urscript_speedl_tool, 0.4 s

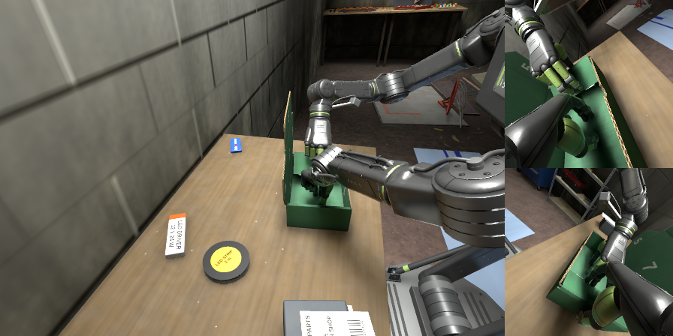R 184 498 730, -1 100 -4, -18 -5 -98, 53, tips 15 13 124, 24 81 125, 6 81 125, -10 40 66, -21 39 59. L 160 539 617, -2 100 3, 0 3 -100, 30, tips 14 -27 123, 23 -72 126, 6 -73 126, -10 -40 66, -21 -39 60. Base. Camera 1356, -4 56 83, 100 6 0

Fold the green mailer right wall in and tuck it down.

speedl(in_tool([0.000, -0.001, 0.001, 0.00, 0.00, 0.00]), a=5) # right
rq_move(118) # right
set_thumb([0.000, 0.003, 0.000]) # right
set_index([0.000, 0.000, 0.000]) # right
set_middle([0.000, 0.000, 0.000]) # right
set_ring([0.000, 0.000, 0.000]) # right
set_little([0.000, 0.000, 0.000]) # right
speedl(in_tool([0.000, -0.001, 0.000, 0.00, 0.00, 0.00]), a=5) # left
rq_move(113) # left
set_thumb([0.001, 0.011, 0.001]) # left
set_index([0.003, 0.000, -0.001]) # left
set_middle([0.000, 0.000, 0.000]) # left
set_ring([0.000, 0.000, 0.000]) # left
set_little([0.000, 0.000, 0.000]) # left
set_base([0.000, 0.000, 0.000])
